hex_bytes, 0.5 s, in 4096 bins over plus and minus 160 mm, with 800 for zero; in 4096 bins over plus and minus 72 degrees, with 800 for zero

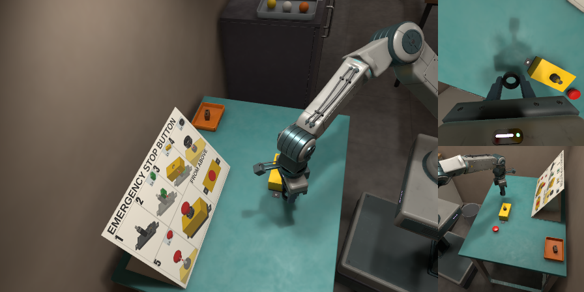R 111 792 466, -2 100 1, -22 -2 98, 37. Base. Camera 893, -9 77 64, 99 11 0

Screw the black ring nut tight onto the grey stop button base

6FED497DC7F77F67E2C1F800800800
